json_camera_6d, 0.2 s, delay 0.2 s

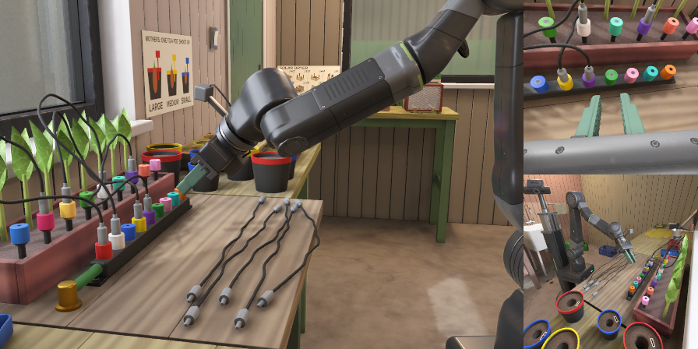R -128 14 905, -64 58 50, 31 -41 86, 24. Base. Camera 314, 0 -98 -22
{"arm": {"position": [-0.128, 0.014, 0.905], "rotation": [-0.705, -0.704, -0.080, 0.306, -0.405, 0.861], "gripper": 0.024}, "base": [0.000, 0.000, 0.000]}

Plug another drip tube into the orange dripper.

{"arm": {"position": [-0.099, 0.009, 0.943], "rotation": [-0.895, -0.339, -0.288, -0.024, -0.609, 0.793], "gripper": 0.024}, "base": [0.000, 0.000, 0.000]}
